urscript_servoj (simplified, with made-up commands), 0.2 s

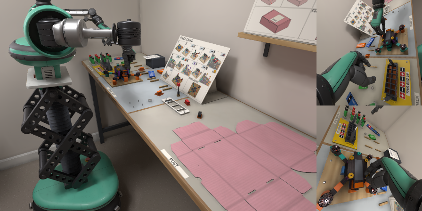R joints 94 28 -102 107 73 -43 21, 421 74 90, 0 0 -100, 42 91 0, 0, tips 13 42 123, 24 53 124, 6 54 124, -10 40 63, -21 39 56. L joints 72 102 -67 118 117 -58 -41, 384 353 186, 0 0 -100, -64 77 0, 21, tips 15 -22 125, 15 -72 125, 6 -44 75, -10 -40 66, -21 -39 60. Torso joints 294. Base. Camera 3 -1163 494, 40 79 -47, 89 -46 -1
right: servoj([1.6320, 0.4960, -1.7844, 1.8711, 1.2706, -0.7500, 0.3587])
right: rq_move(255)
right: set_thumb([0.013, 0.042, 0.123])
right: set_index([0.024, 0.053, 0.124])
right: set_middle([0.006, 0.054, 0.124])
right: set_ring([-0.010, 0.040, 0.063])
right: set_little([-0.021, 0.039, 0.056])
left: servoj([1.2483, 1.7754, -1.1740, 2.0596, 2.0468, -1.0108, -0.7076])
left: rq_move(199)
left: set_thumb([0.015, -0.022, 0.125])
left: set_index([0.015, -0.072, 0.125])
left: set_middle([0.006, -0.044, 0.075])
left: set_ring([-0.010, -0.040, 0.066])
left: set_little([-0.021, -0.039, 0.060])
set_torso([0.294])
set_base([0.000, 0.000, 0.0000])

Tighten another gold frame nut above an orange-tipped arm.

right: servoj([1.5810, 0.4924, -1.7334, 1.9099, 1.0908, -0.8419, 0.6004])
right: set_thumb([0.016, 0.048, 0.121])
right: set_index([0.022, 0.049, 0.123])
right: set_middle([0.006, 0.051, 0.123])
right: set_ring([-0.010, 0.040, 0.061])
right: set_little([-0.021, 0.039, 0.054])
left: servoj([1.2488, 1.7750, -1.1741, 2.0554, 2.0499, -1.0125, -0.7118])
left: rq_move(200)
left: set_thumb([0.016, -0.022, 0.125])
left: set_middle([0.005, -0.044, 0.075])
left: set_ring([-0.010, -0.040, 0.067])
set_torso([0.293])
set_base([0.000, 0.000, 0.0005])
